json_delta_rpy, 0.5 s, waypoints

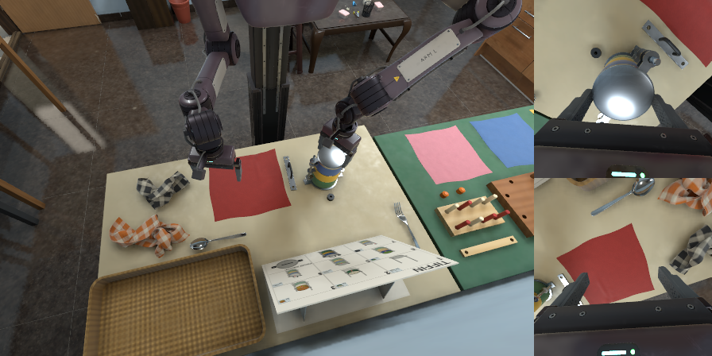R 354 -266 204, 0 0 -100, -32 -95 0, 110. L 331 115 153, 0 0 -100, -87 -50 0, 94. Base. Camera 762 -223 844, -49 13 -86, 24 97 1

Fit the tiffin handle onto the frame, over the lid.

{"right": {"position": {"x": 0.4, "y": 0.2, "z": 0.1}}, "left": {"position": {"x": 0.3, "y": -0.1, "z": -2.4}, "rotation": {"roll": 0.1, "pitch": 0.0, "yaw": 0.0}, "grip": 1.00}}
